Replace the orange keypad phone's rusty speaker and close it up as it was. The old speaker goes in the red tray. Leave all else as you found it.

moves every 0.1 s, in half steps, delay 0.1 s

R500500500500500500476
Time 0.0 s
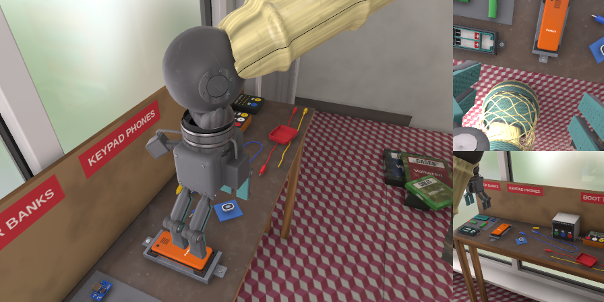C536 R494586327500600500553500585112e603490363

R493504510
R481512526
R465528543500496500500
R453546561500492500500e460538533
R451564566500490500500e454548540
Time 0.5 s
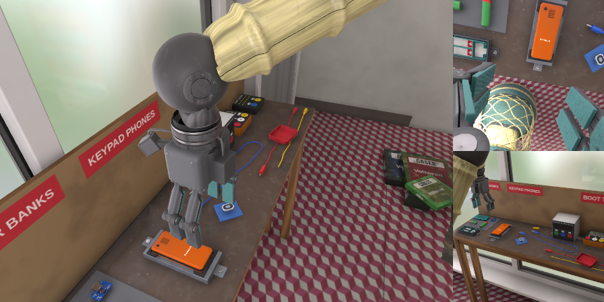C536 R487591336500600500550500587088e597495367

R458576560500488500500e454548538
R467584544499488502500e457544530
R476590530501490503500e460540525
R486580519502492501500
R494558506
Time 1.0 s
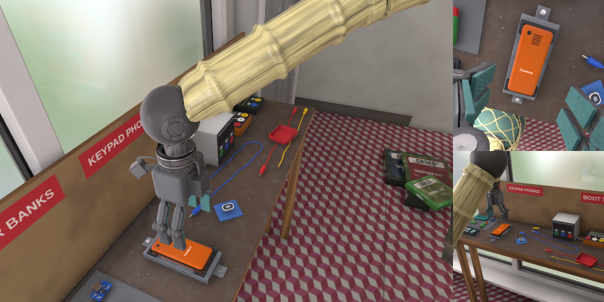C536 R479612347500600500542500591088e587506375

R498532499
R500512500
hold
hold
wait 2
R488514498500500500478
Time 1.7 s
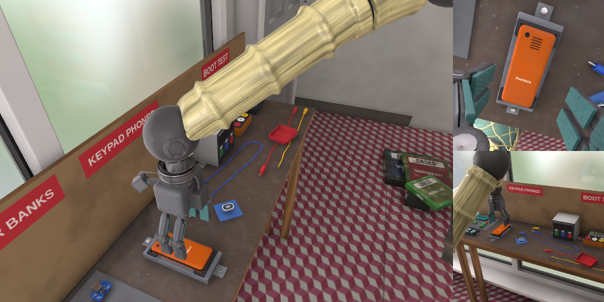C536 R478618348500600500541500591088e583508375

R475532498
R477544499500502500500
R488544498e478522503
R496534499
R498526499
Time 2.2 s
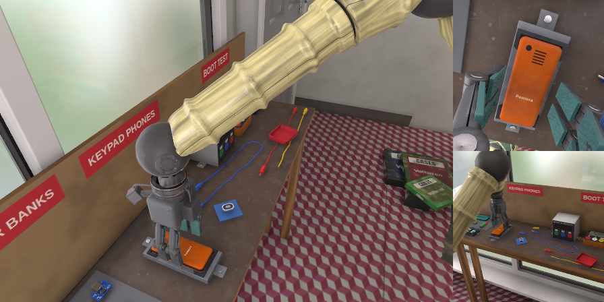C536 R474626347500600500542500591066e577513375

R501512498
hold
hold
R500500500500500500478
hold
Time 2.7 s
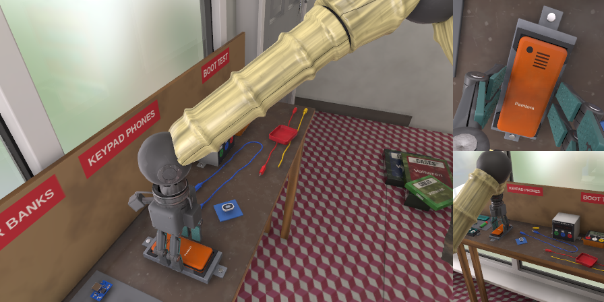C536 R474630347500600500542500591066e576514375

hold
hold
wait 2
R500494500
R500490500
R500486500
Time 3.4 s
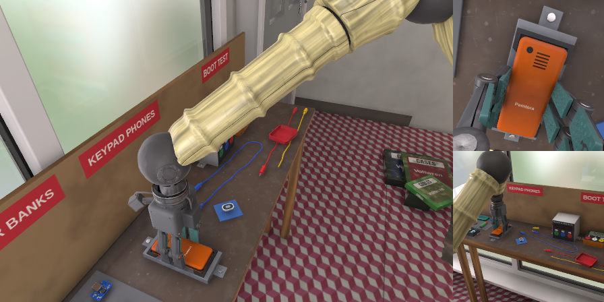C536 R474630347500600500542500591052e576514375

R500486500
R500488500
R500484500
R501482498
R501484498
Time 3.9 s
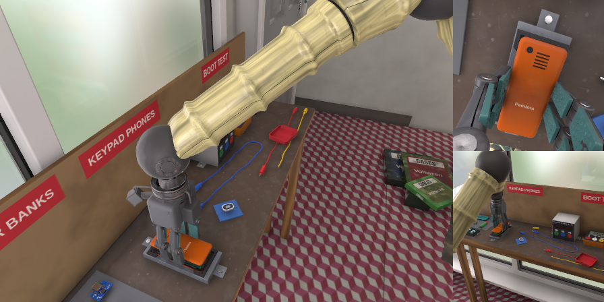C536 R474626347500600500542500591052e577513375

R500490500
hold
hold
hold
R512496514
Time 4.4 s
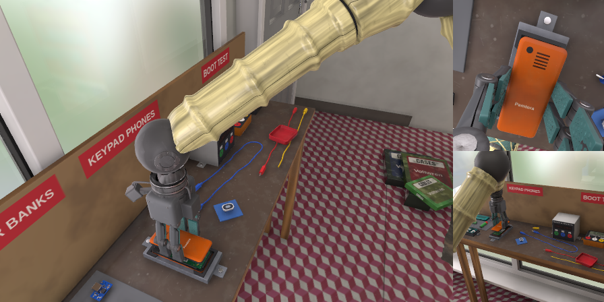C536 R474624347500600500542500591052e578512374

R528494532e532498525
R547494551e550498539
R558496567e564496544
R565496573500500500500e569496545
R565500573e570498543
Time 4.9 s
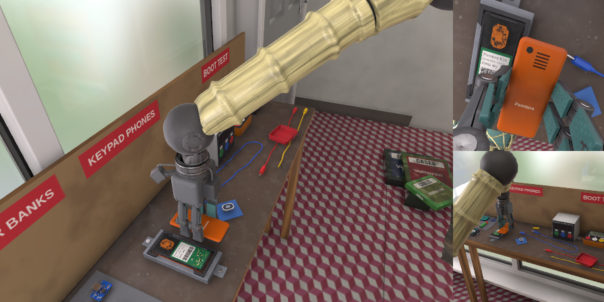C536 R486623362499600500542500591052e592511384

R565502573e569502541
R565504573e569506539
R566506576e570506537
R565508573e568510537
R563514573e564514535
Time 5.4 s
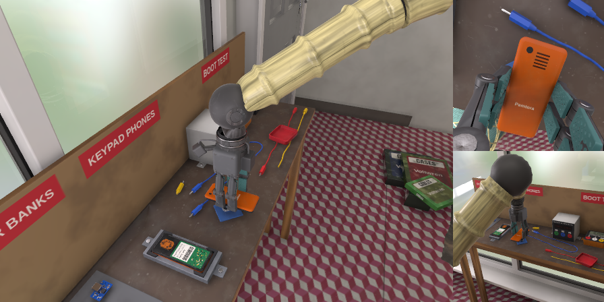C536 R503624381499600500542501591052e608512394

R560520570e559516532
R548526553
R533530536
R515528518
R505524504
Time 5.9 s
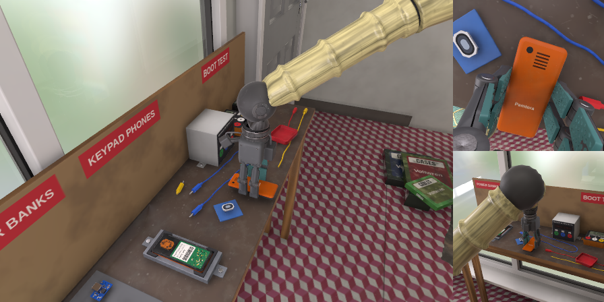C536 R515631396500600500542500591052e622516402

R500522500
R498518499
R498510499
R501504498
hold
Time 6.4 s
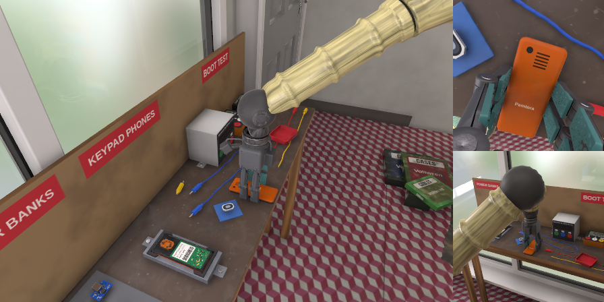C536 R515635396500600500542500591052e620517402

hold
R500500500500500500500
hold
hold
hold
R500500500500500500512
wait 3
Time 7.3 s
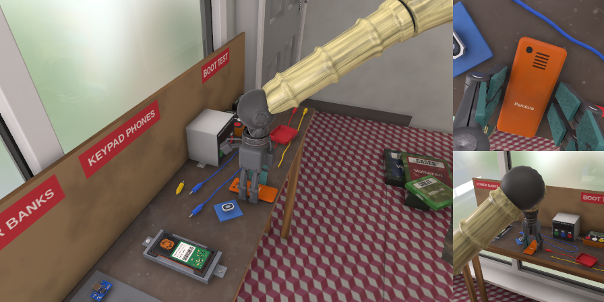C536 R515635397500600500541500591064e620517402

R499498497
hold
hold
hold
R501486498
R497472495500500500470
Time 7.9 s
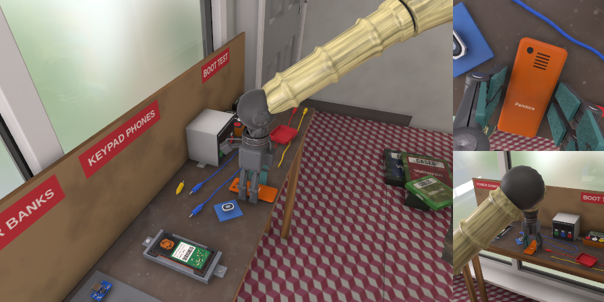C536 R515634396500600500542500591064e620517402

R478462483
R457460465e470486482
R437470448500500500500e447488475
R423480440e428490469
R418490434e419496464
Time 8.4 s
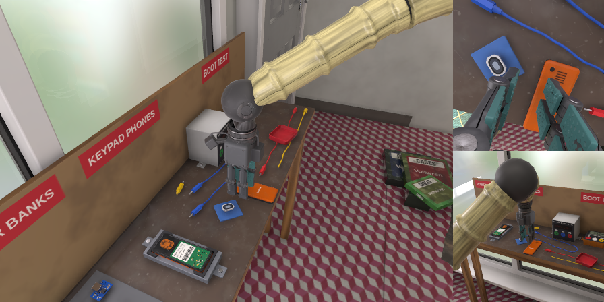C536 R505625387500600500541500591034e614514398

R416492433e419498464
R418496434e420502462
R418498436e420504460
R418500434e422510460
R418500436e423512459
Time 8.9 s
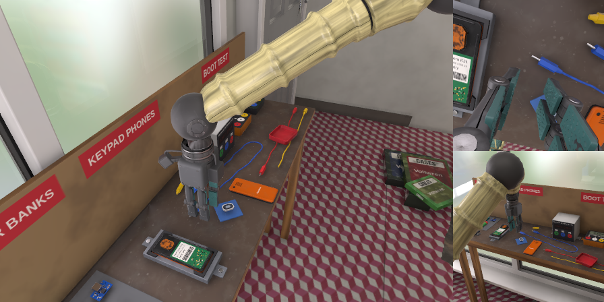C536 R482624369500600500542500591034e591513387

R420502436e426514457
R427506441e431518459
R443506454e449516469
R464504469
R481500486
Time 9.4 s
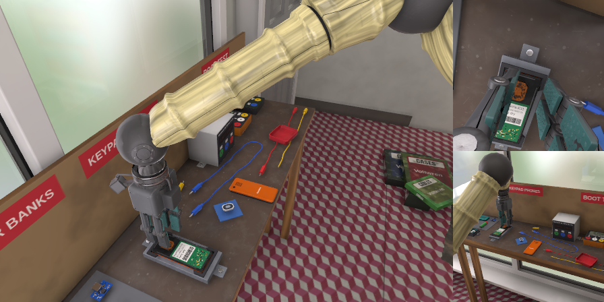C536 R463625354500600500542500591034e572518375

hold
hold
hold
hold
hold
R501512498500500500494
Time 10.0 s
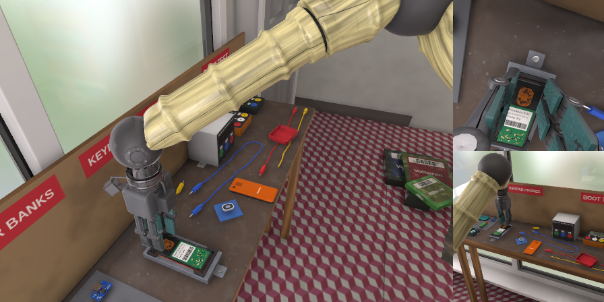C536 R462625353500600500541500591034e570518374

R501522498
R500520500
R500512500
R500506500
hold
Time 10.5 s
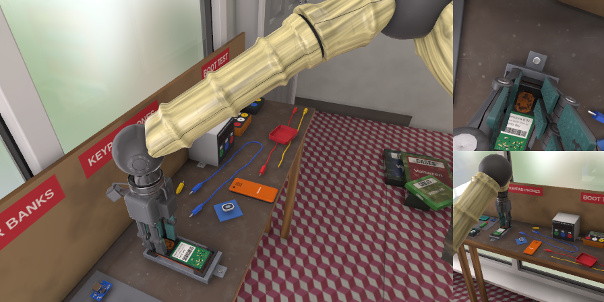C536 R462629353500600500541500591028e569519374

R500502500500500500490
R500502500500500500490
R501504498500500500490
hold
hold
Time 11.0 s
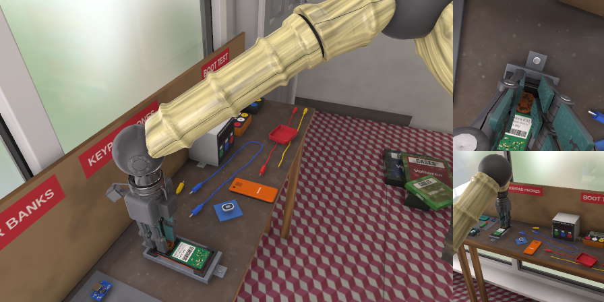C536 R462629353500600500541500591019e569519374

hold
R501494503
R508486509
R526482531500502500500
R544484554500504500500e547490536
R555488570498506499500e559492546
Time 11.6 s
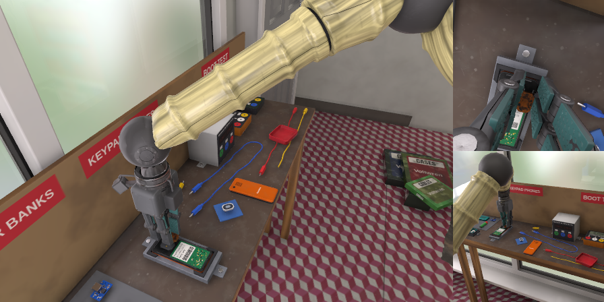C536 R466627357499600500542500591019e572518375

R562492576498506499500e563492545
R562492576500506500500e564494542
R563496579e563496539
R563496579501504498500e563498539
R563498579501506498500e564500537
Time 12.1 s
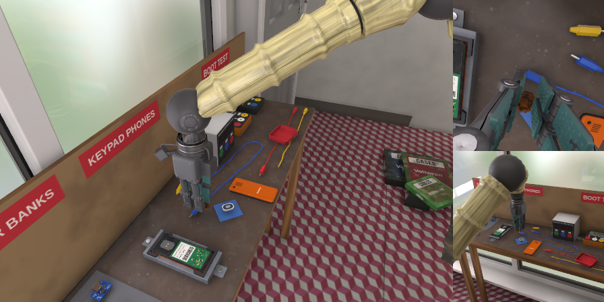C536 R484625381499600499547501588019e593516390

R563498579501506498500e564502535
R562498581501506498500e563504533
R563500579e564506531
R563500579500504500500e564508529
R563500579502506501500e564510529
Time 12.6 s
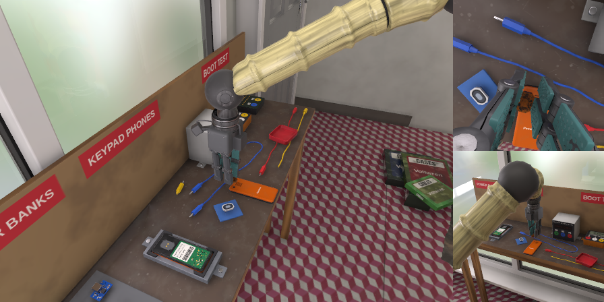C536 R499624401499600499551501586019e608517398

R563500579503506499500e562512528
R563502579501504498500
R561502578501504498500
R561502578500506500500e558516523
R564502577e560520523
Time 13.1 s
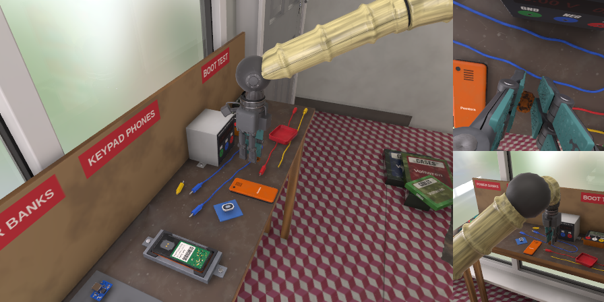C536 R516625424499600499555501583019e625520406

R563504579501504498500e557520520
R563502579503504499500e553520519
R561502578503504499500e551522516
R564504577501504498500e548524515
R560506576500504500500e544522514
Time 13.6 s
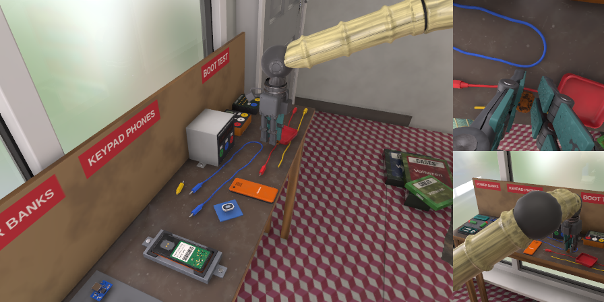C536 R534626446499600500558501581019e641527412

R555506570500504500500e538520512
R542506553e526518510
R527506534e517512507
R512502516503500499500e508504502
R503498503
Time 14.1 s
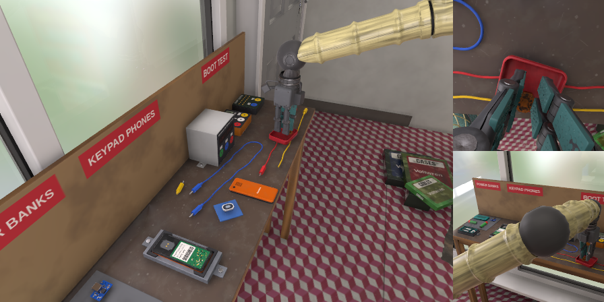C536 R545627461499600499560501580019e651532415

hold
hold
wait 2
R499498497
R499498496
hold
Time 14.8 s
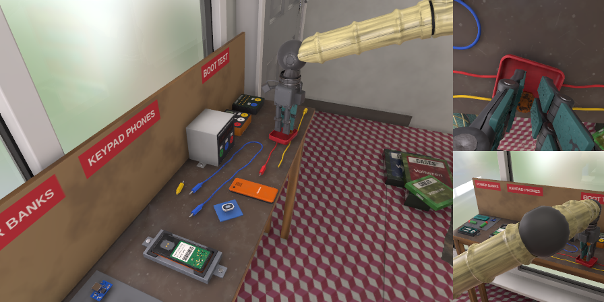C536 R545627461500600500560500580019e651532415

hold
hold
R496504501
R496512501
R496516501
R498516499
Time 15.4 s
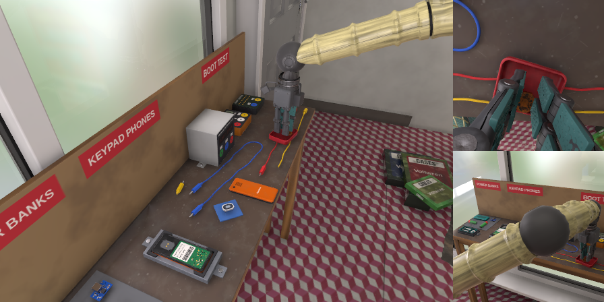C536 R545629461500600500560500580019e650533415

R499516497
R501514498
hold
hold
hold
R498500499500500500510
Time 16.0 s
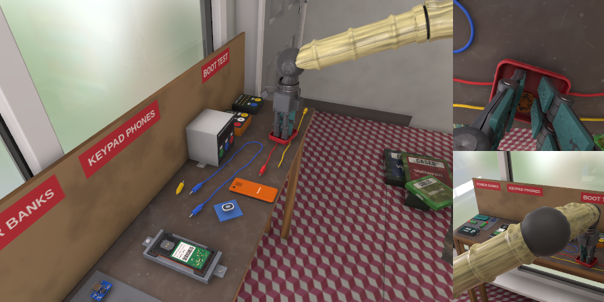C536 R545633461500600500560500580019e649534416

R498500499500500500508
hold
R501498498
hold
hold
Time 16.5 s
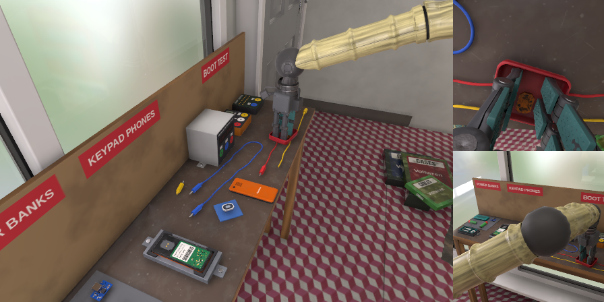C536 R545633461500600500560500580027e649534416

hold
R500484500
R497470495500500500531
R488464479500494500500e502490492
R475470459500484500500e496488492
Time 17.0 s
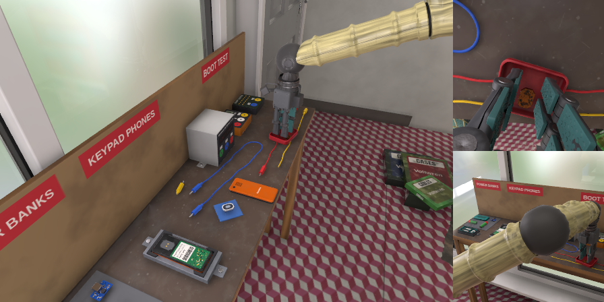C536 R544629460499600500560501580033e649532415

R461480437500476500500e484484491
R452486421500470500500e473482491
R448492414500468500500e469486492
R448494414500468500500e465486491
R447496416500468500500e463488490
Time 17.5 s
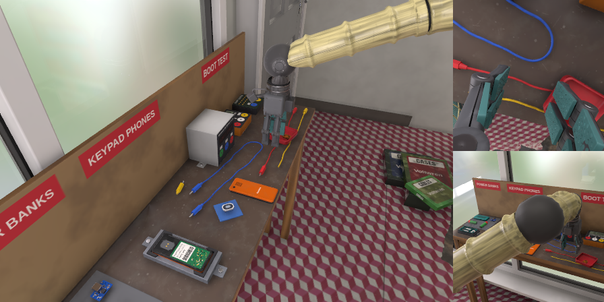C536 R533625441500600500537500593058e644528413

R447496416500468500500e461488490
R448498414499470502500e459488491
R448498414499470502500e455488490
R448498414498470499500e451490489
R447500416498470499500e450492486
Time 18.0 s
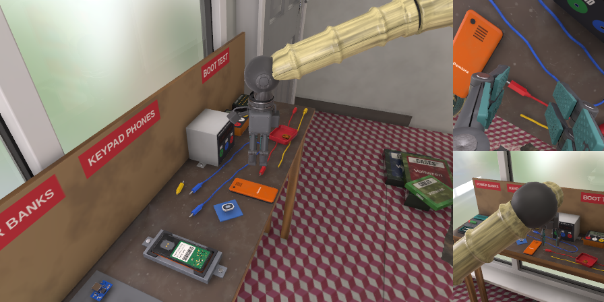C536 R518624418500600501508499600058e633524410

R447500416499472502500e448492485
R447500416499472502500e448494485
R447502416499472502500e445494482
R447504416500474500500e441496481
R450504419500478500500
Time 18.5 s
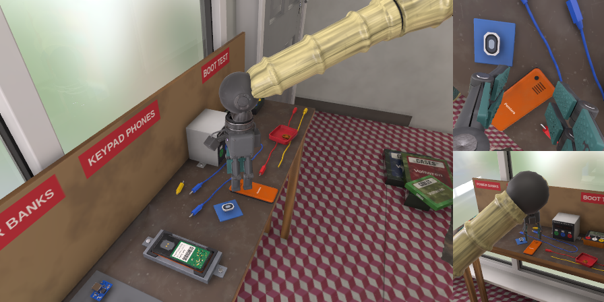C536 R504625394500600500481500598058e617522405

R455506425497482501500
R466506443497488501500
R478506464500494500500
R489502482
hold
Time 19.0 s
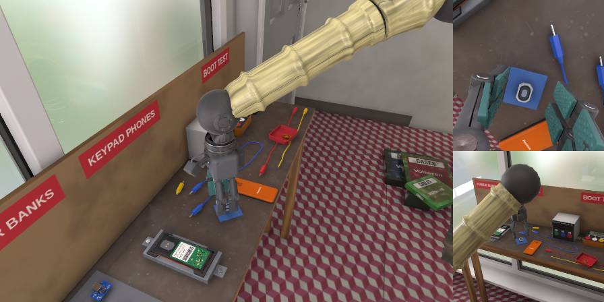C536 R495627378500600500469500595058e604520399

hold
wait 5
R500500500
hold
hold
R500514500500496500473e499512510
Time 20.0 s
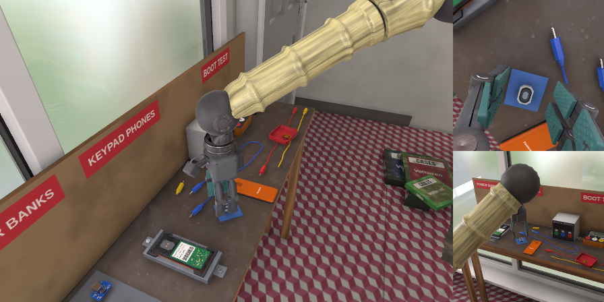C536 R495627378500600500469500595058e603520399

R500526500500494500500
R500528500
R501516498
R501506498
hold
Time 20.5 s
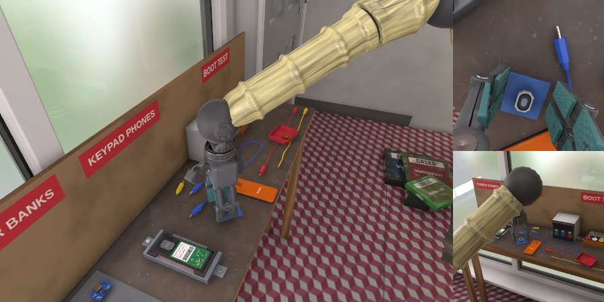C536 R495632378500600500467500594058e602523400

hold
R500498500500500500485
hold
hold
hold
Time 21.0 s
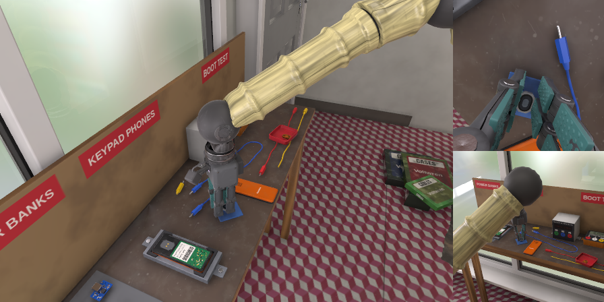C536 R495632379500600500467500594019e602523400

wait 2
R499488497
R494476494500504500500
R475468479500520500500
R453468464500536500500e458478461
R436478450500548500500e439478449
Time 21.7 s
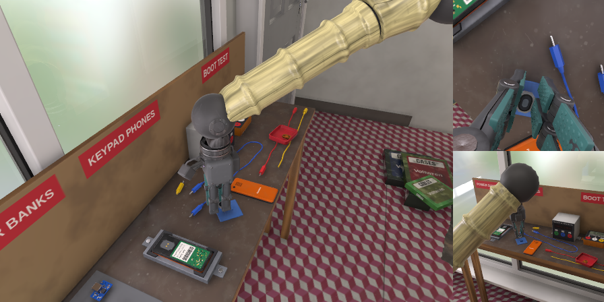C536 R491626376500600500477500597019e600520398

R428488443500554500500e427480439
R424494442500554500500e422484435
R426500443500550500500e424490436
R431506446499546502500e431496440
R436510450501540503500e437502446
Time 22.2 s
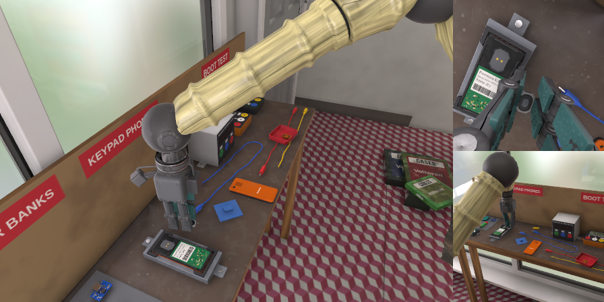C536 R471625360501600500525500597019e581516381

R451510463501526503500e451506461
R468510475499512502500e470506476
R487504489e487504489
R497500497500502500500e498502499
Re499502502
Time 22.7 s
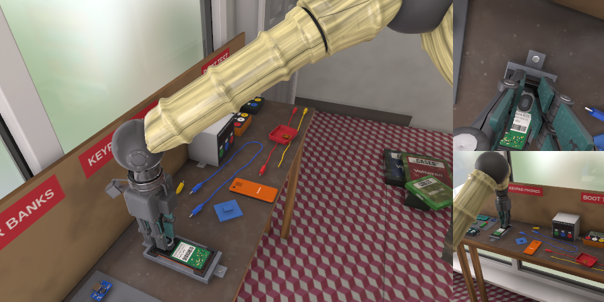C536 R462627353500600500541500591019e569517372

hold
hold
R502506501
R502510501
R500512500
R500510500
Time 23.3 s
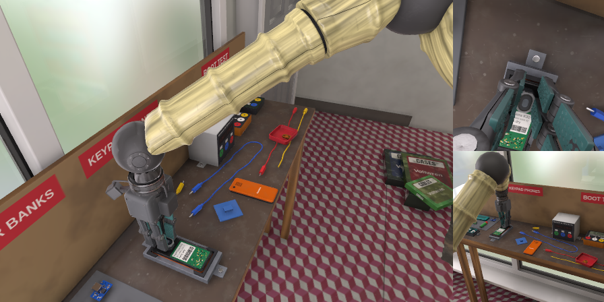C536 R462628353500600500542500591019e569517372

hold
hold
R498502499500500500510
R499502497500500500509
hold
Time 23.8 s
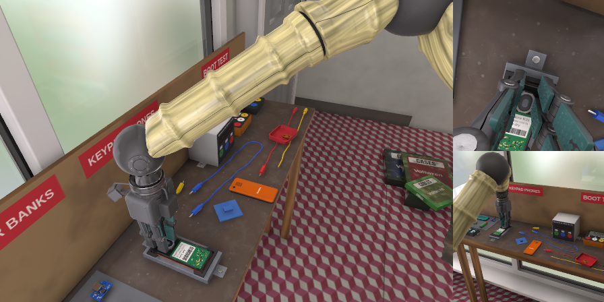C536 R462629353500600500542500591022e568518372

hold
R500500500500500500517
R500494500
R502488501
R500484500
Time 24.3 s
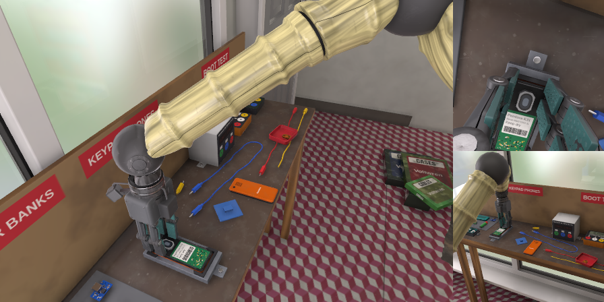C536 R462629353500600500542500591046e569517372

R500482500
R500488500
hold
hold
R514496509500500500529
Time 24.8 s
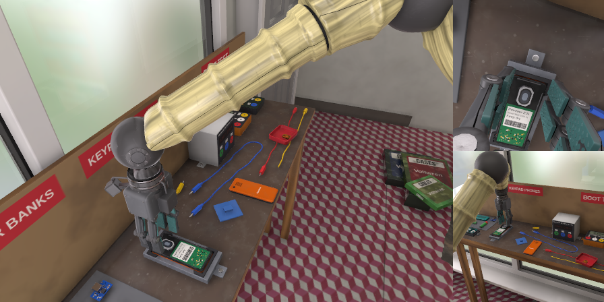C536 R462626353500600500542500591045e570516371

R531492521
R551492537
R568496551e562486541
R574498557e571488546
R576498558e571488542
